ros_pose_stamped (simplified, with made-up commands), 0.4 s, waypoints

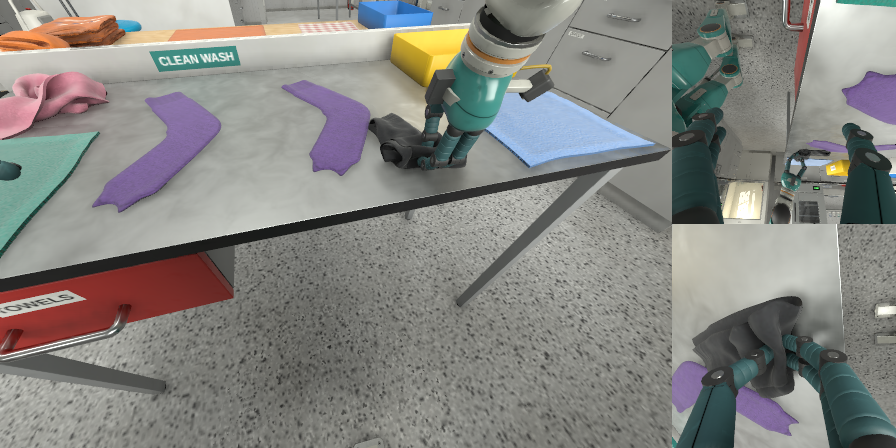R 448 -242 825, 31 -7 -95, -93 17 -32, 6, tips 0 -18 147, 12 4 148, -12 6 147. L 362 240 902, 0 -58 -81, 100 0 0, 126, tips 0 75 145, 12 -74 147, -12 -74 147. Base. Head -15 50. Camera 182 -20 1034, 62 -17 -77, -26 -97 0
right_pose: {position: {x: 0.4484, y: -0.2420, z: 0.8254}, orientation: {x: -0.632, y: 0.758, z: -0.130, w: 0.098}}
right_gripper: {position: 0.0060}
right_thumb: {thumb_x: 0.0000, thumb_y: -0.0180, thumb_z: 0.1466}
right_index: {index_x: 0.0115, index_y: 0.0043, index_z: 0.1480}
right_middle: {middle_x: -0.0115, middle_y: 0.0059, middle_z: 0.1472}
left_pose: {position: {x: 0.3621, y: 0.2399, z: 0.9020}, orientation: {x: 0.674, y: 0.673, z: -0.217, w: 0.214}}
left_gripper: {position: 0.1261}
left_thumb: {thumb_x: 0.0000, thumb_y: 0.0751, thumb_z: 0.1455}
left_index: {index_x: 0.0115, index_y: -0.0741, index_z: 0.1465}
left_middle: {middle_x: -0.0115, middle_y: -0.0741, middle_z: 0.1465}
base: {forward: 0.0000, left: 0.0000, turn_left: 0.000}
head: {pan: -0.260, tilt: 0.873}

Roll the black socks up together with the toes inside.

right_pose: {position: {x: 0.4412, y: -0.2419, z: 0.8360}, orientation: {x: -0.636, y: 0.763, z: -0.091, w: 0.067}}
right_gripper: {position: 0.0000}
right_thumb: {thumb_x: 0.0000, thumb_y: -0.0024, thumb_z: 0.1408}
right_index: {index_x: 0.0115, index_y: -0.0083, index_z: 0.1422}
right_middle: {middle_x: -0.0115, middle_y: -0.0043, middle_z: 0.1424}
left_pose: {position: {x: 0.3624, y: 0.2399, z: 0.9020}, orientation: {x: 0.674, y: 0.673, z: -0.217, w: 0.214}}
base: {forward: 0.0001, left: -0.0001, turn_left: 0.000}
head: {pan: -0.260, tilt: 0.871}
